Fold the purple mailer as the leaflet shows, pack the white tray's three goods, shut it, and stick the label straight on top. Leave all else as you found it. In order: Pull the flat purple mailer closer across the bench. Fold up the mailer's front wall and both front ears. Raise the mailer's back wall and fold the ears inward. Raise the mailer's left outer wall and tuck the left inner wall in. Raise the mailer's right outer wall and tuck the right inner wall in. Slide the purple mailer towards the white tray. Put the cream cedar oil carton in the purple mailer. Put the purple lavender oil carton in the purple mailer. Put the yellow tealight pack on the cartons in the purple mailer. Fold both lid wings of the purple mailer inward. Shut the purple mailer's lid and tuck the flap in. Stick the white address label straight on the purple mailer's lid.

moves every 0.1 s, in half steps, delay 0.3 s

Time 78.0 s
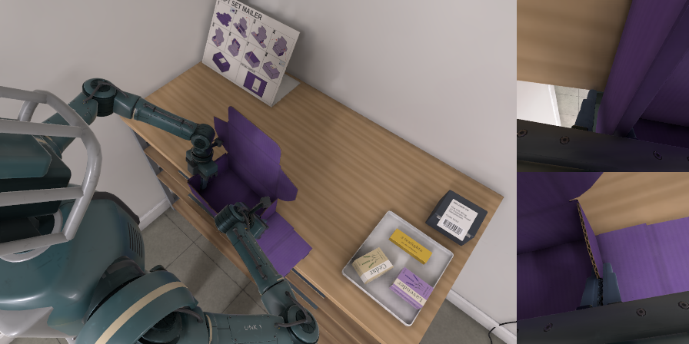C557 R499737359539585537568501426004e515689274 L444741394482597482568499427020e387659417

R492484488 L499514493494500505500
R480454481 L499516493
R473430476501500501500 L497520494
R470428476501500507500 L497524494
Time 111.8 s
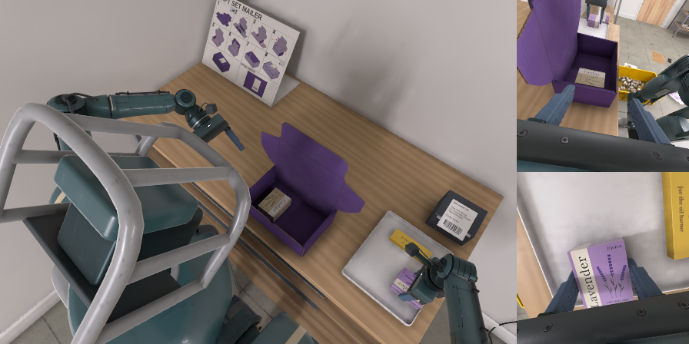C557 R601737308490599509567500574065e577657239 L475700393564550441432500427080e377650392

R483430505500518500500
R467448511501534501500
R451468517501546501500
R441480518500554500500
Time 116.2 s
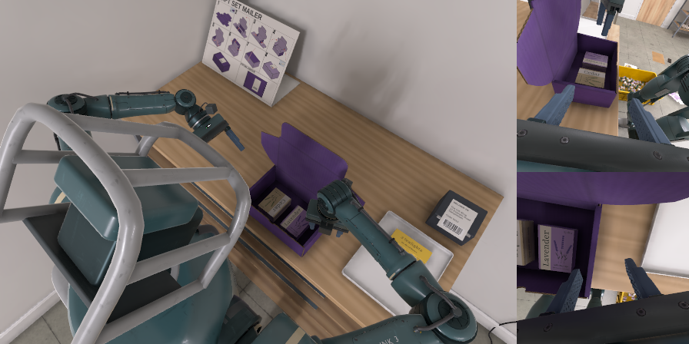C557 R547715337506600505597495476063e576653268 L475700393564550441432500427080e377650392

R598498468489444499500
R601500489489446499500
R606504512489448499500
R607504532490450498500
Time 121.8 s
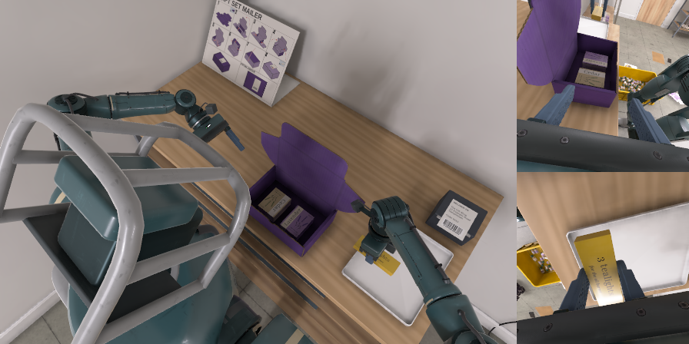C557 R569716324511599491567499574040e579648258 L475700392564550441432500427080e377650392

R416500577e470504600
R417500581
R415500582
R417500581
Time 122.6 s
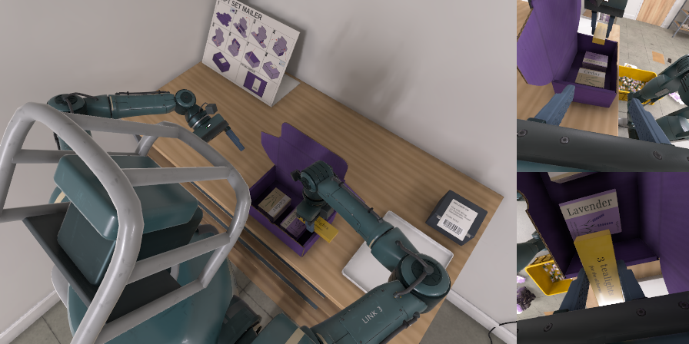C557 R532716352510599490567501574040e563652296 L475700393564550441432500427080e377650392

R447530551
R472552528501500499500
R489566512
R499558501
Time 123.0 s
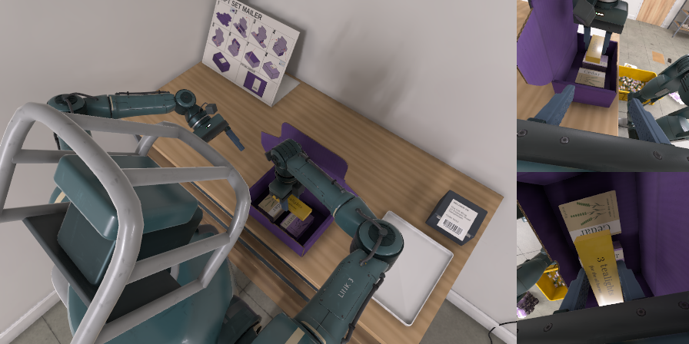C557 R516718367510599490567501574040e549654310 L475700393564550441432500427080e377650392

R500540500503500500514
R500518500
R500506500500500500500
hold
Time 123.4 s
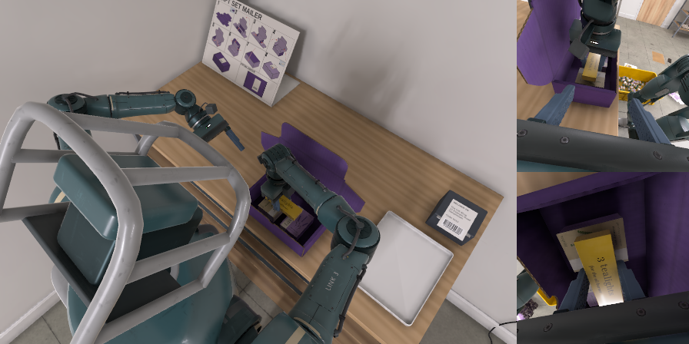C557 R514730369510599491568500574042e545660311 L475700393564550441432500427080e377650392

hold
hold
R501460499 L516468521501500501460
R504424496501500501460 L533438543
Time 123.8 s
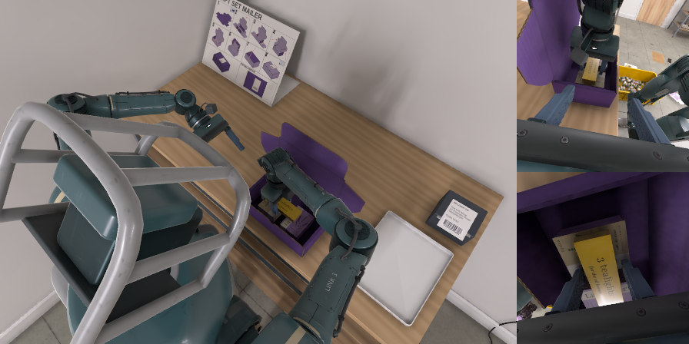C557 R514731369510599491568500574054e545661311 L475700393564550441432500427080e377650392

R519416483508500509460 L544422552499498501500
R539436462515502516461e581470437 L549428548
R559454443526504525500e607486392 L565438539
R573468428531506531500e610504354 L581452527
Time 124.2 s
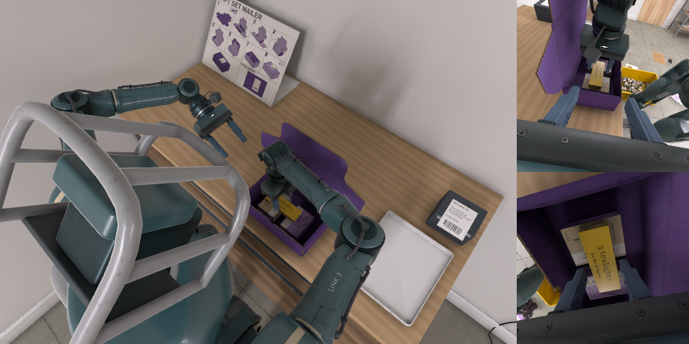C557 R515719368508599493567500574040e550655309 L481690400564550441432500426058e382649395

R580476422532506536500e598514328 L593474510
R582476420534506537500 L596492496
R583474425535506536500 L583518476
R588472433536506537500 L569534459
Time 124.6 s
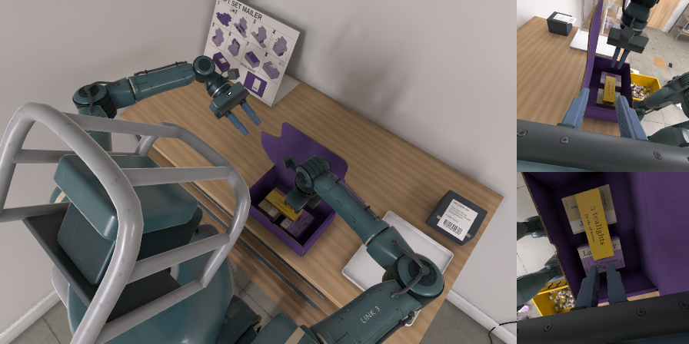C557 R529711354488598514570498571010e572655281 L496680406564550441432499426040e397649401

R596472448539506540500 L559546449
R602472464540506542500 L553546449500498500460e534516502
R605472485541506539500 L533530468
R600472506537506534500 L512510489
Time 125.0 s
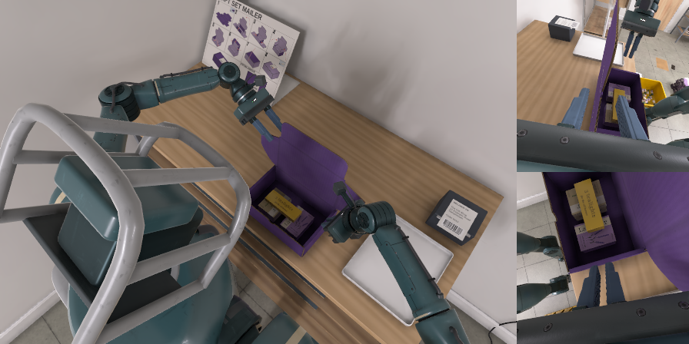C557 R548705341464584540573499568010e578658244 L512686398564550441433499426040e408653403

R586474532530504527500
R567480553520504519500
R544486563512502513500e504516564
R522490563508502509500e503510562
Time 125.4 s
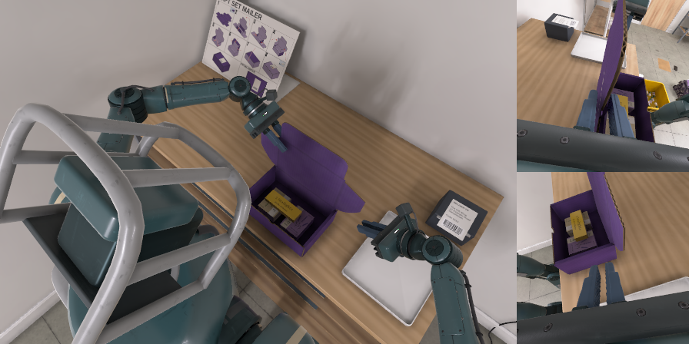C557 R570698342447557563576500565010e575662236 L516690394564550442433499426004e411654403

R494494556507500505500e500508551
R472498550
R461500538
R461500525499502499540
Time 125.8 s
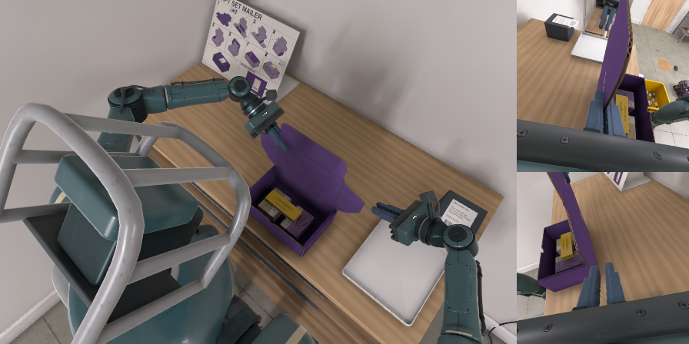C557 R573697355444550566577501564010e576665248 L516690394564550442433499426002e411654403

R461500495500502500540
R458498471500500500540
R463498471500496500540
R469498490500492500535
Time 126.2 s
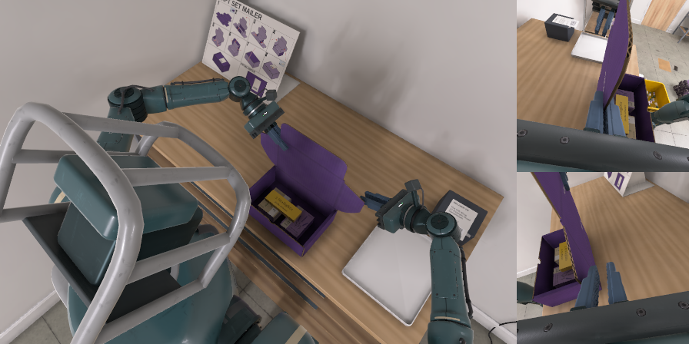C557 R566697358444550566577501564022e575666250 L516690394564550442433499426002e411654403

R470500508500486500500
R467500517500484500500
R465500524500484503500
R463500531500486503481e498502542
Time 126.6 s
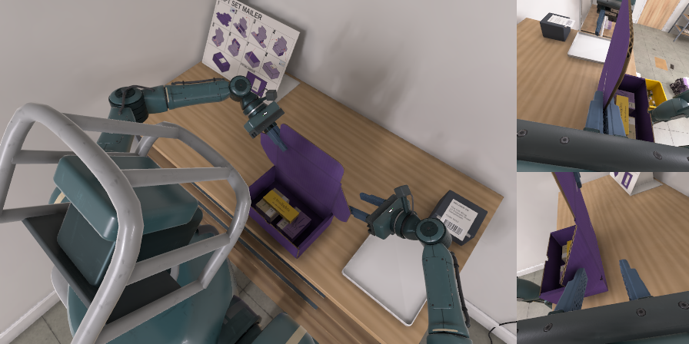C557 R560697355442551564574500567057e575666247 L516690394562550440431498427003e412654403

R463500536
R463498539500496500460
R463500536500498500460
R470498533501500499460
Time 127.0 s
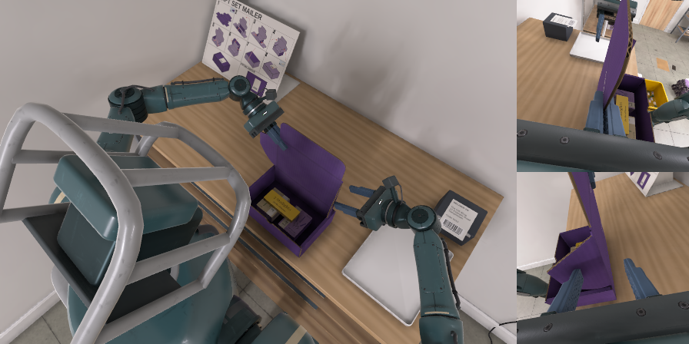C557 R553697361436550558568501574051e575667255 L516690395564550441433499426002e411654403

R483500523501502499466
R495500515
R501500510
R503500506
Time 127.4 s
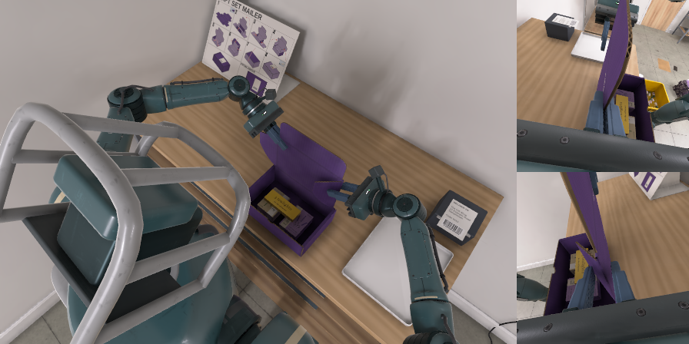C557 R547697367436550558567501574011e574668260 L516690395564550442433499425002e411654403

hold
hold
hold
L502500496500502500513
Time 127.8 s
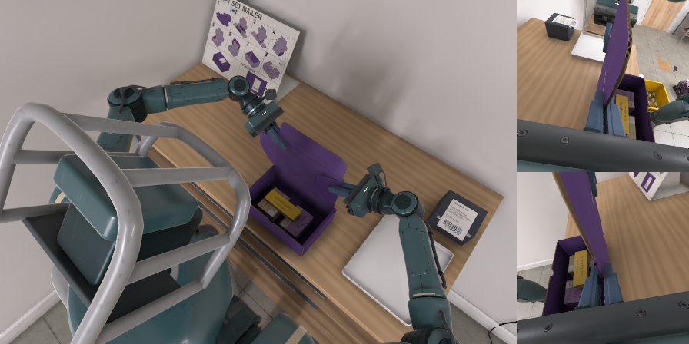C557 R547697367435550557566500575006e574668261 L516690395564550442433499425002e411654403

hold
hold
hold
R501500501 L487490512
L463470536
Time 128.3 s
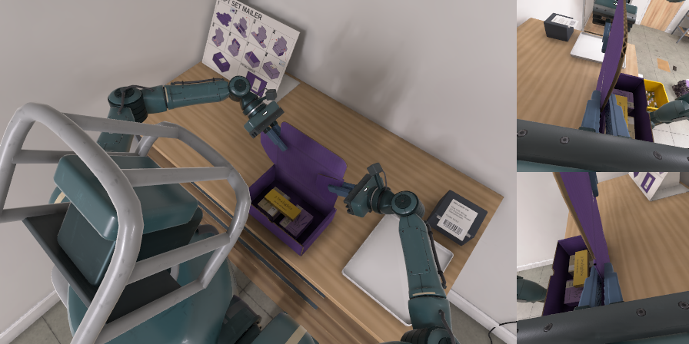C557 R547697368436550558567501574006e574668261 L516690394564550441433499426015e411654403

L446456557501498499494
L445454564
L458470570500492500500e482480501
L480488583499484501500
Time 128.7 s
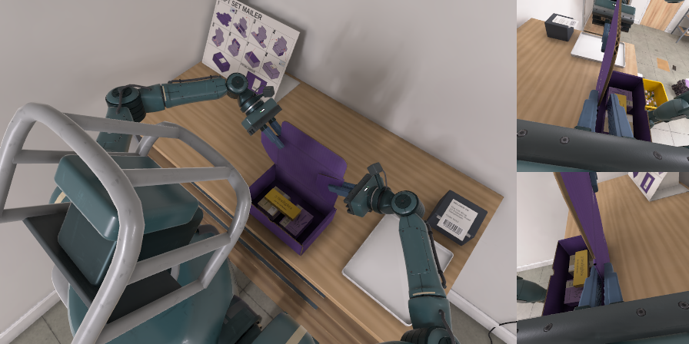C557 R547697368435550558567501574006e574668262 L511686399564550442433499426015e407652403

L495520566500482500500
L504552526500488500500
L506574495500492500500
L508578485500494500500
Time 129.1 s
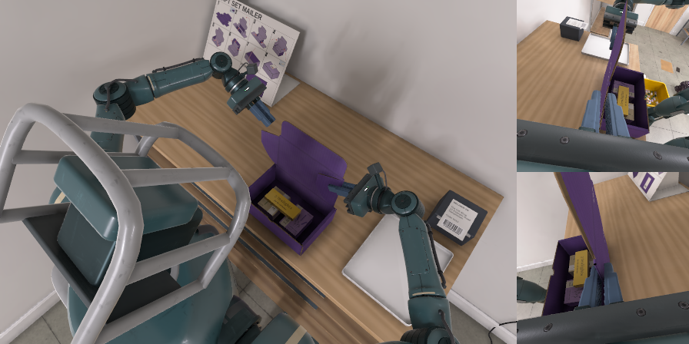C557 R547697368435550558567501574006e574668262 L504681415568550447439499421009e405650403

L497560476500496500540
L478530464500498500540e464500493
L472514455501502501540
L486512458500506500540
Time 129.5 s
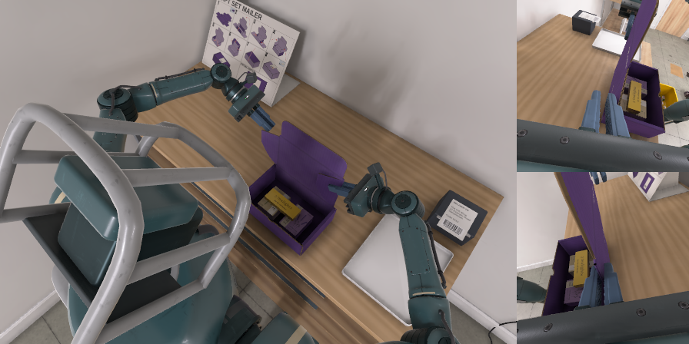C557 R547697368435550558567501574006e574668262 L505695414571550451444499417010e403656401

L502506466499512501532
L513502469499514501500
L523500469501516501500
L531500466500516500500
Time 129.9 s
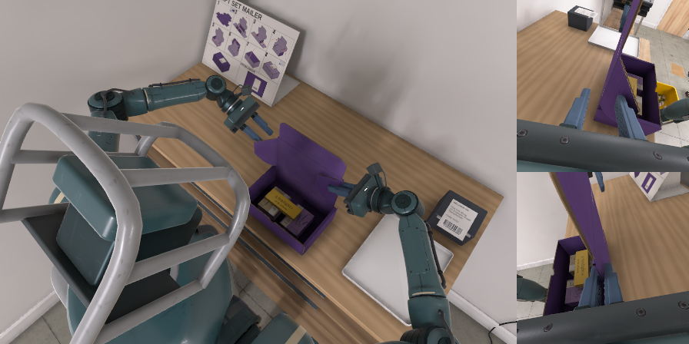C557 R547697368435550557566500575007e574668262 L502697407571550450442499418046e399656401

L536500465500512500482
L540500464500506500500
L539498465500502500460
L537498469500500500460
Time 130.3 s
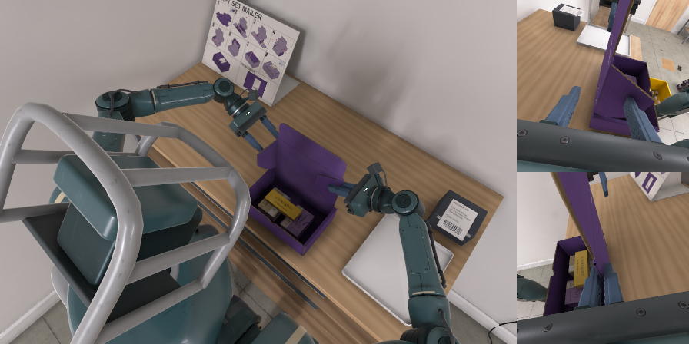C557 R547697368435550557566501575007e574668262 L507698400564550442434499425062e405657402

L528498480500500500465e518496502
L517500492
L509500498
L504500502
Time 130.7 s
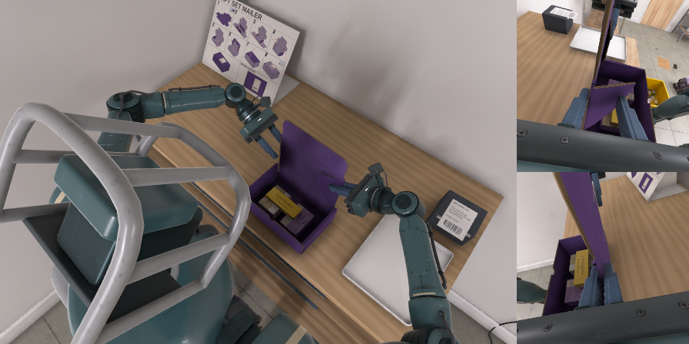C557 R548697368436550558567500574006e574668261 L515697395564550442433499426027e410658402

L501500499500500500497
L501500499
L503500500500500500518
L504500504
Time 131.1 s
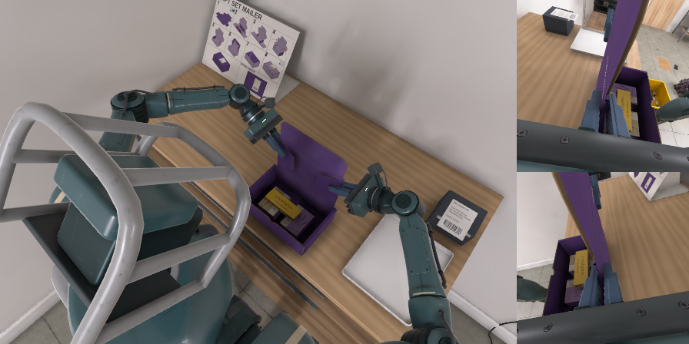C557 R547697368435550557566500575006e574668262 L516697395564550442433499426008e411657402

L497500508
L481500509
L465500515
L453500526
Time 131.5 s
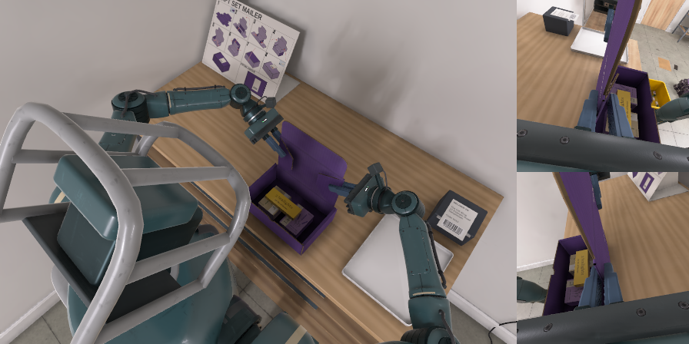C557 R548697368436550558568500574006e574668261 L516697395564550441433499426026e412658402

L443500538
L438500548e465490497
L442502558e476490497
L451500568e496494501
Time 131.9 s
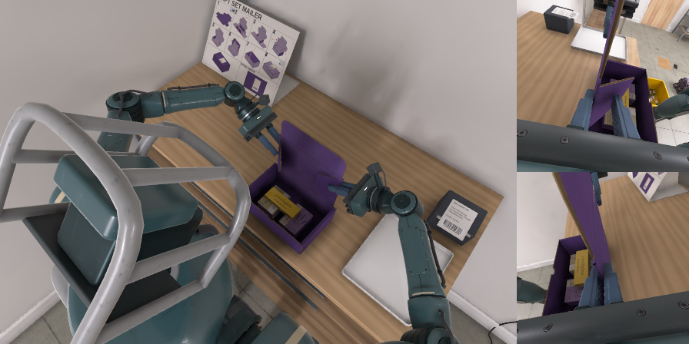C557 R547697368436550558567500574006e574668262 L509697399564550442433499426026e405657402

L480486570505500506474
L523460561516500515500
L557440530520502519500
L573438488519500518500
